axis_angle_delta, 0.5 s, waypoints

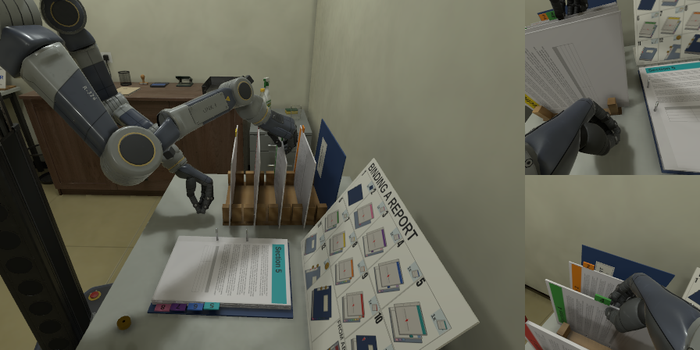R 638 -66 212, 17 39 -90, 96 -27 7, 0, tips 16 42 122, 21 55 124, 4 55 124, -12 54 122, -28 55 109. L 381 -104 50, -7 -39 -92, -99 -6 10, 0, tips 15 -42 124, 22 -51 126, 4 -49 125, -12 -51 122, -28 -53 109. Base. Camera 339 -854 561, 26 84 -48, 96 -29 1

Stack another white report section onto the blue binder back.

right position: 0.4 -0.1 4.8; rotation: 0.02 0.39 0.92 5.0; thumb: 0.2 1.9 -0.9; index: 0.0 -1.1 -0.4; middle: 0.0 -0.5 -0.2; ring: 0.0 -0.4 -0.1; little: 0.0 -0.1 0.0
left position: 0.0 0.0 0.0; gripper: 0.0; thumb: 0.1 -0.3 0.0; index: 0.0 0.2 -0.1; middle: 0.0 0.0 0.0; ring: 0.0 0.0 0.0; little: 0.0 0.0 0.0
